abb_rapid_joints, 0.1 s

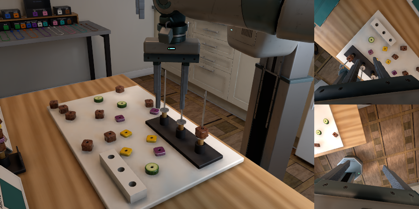R joints -19 128 24 123 -58 72 -130, 449 -369 294, 0 0 -100, -14 -99 0, 128. L joints 97 59 -91 111 -85 93 -60, 551 347 179, -1 0 -100, 93 -36 -1, 51. Torso joints 723. Base. Camera 775 934 496, -27 -85 -46, -95 30 1
T_ROB_R: MoveAbsJ [-18.5,128.2,24.2,122.9,-58.2,72.1,-130.0], vmax, fine, tool0;
T_ROB_R: g_MoveTo 128.0;
T_ROB_L: MoveAbsJ [97.1,59.2,-91.4,110.8,-84.7,93.2,-59.5], vmax, fine, tool0;
T_ROB_L: g_MoveTo 50.5;
Set_torso [723.3];
Set_base [0.0,0.0,0.0];

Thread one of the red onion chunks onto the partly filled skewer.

T_ROB_L: MoveAbsJ [92.2,57.4,-93.3,108.5,-89.4,88.0,-47.2], vmax, fine, tool0;
Set_base [0.0,0.1,0.0];
